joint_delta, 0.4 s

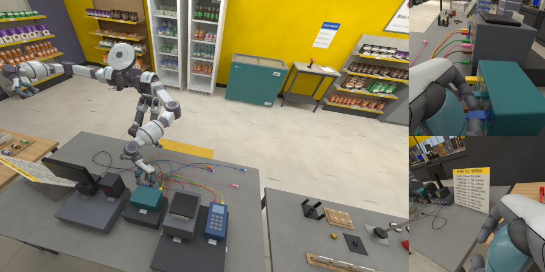R joints 113 97 -65 91 145 -77 -4, 564 -558 307, -21 73 -65, 96 27 0, 10, tips 24 36 133, 26 80 135, 9 54 92. L joints 126 48 -97 70 39 -78 141, 1007 548 111, 63 10 -77, 12 -99 -3, 7, tips 21 -38 133, 26 -75 136, 9 -56 78. Torso joints 292. Base. Camera 1447 923 1013, -74 -8 -67, -19 98 9

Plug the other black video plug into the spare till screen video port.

R501501501501500500501499t500500500i500501500m500500500 L536555498600507450505503t502501500i500495499m500501513 B500500500
